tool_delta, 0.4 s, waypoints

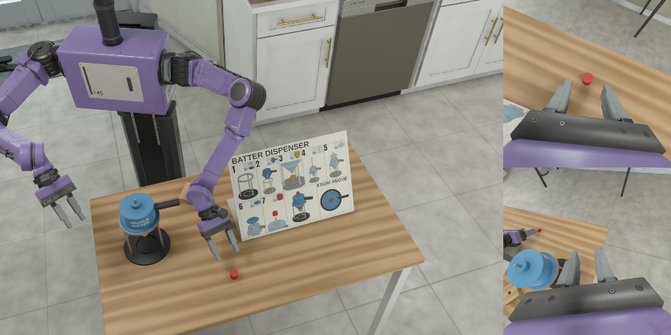R -494 1086 799, 50 68 -53, -72 -1 -69, 30. L -80 1299 831, 38 69 -61, -85 0 -53, 55. Base. Camera 2132, 0 74 68, 100 0 0

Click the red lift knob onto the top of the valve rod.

R500500500 L496503574498501501500 B500500500
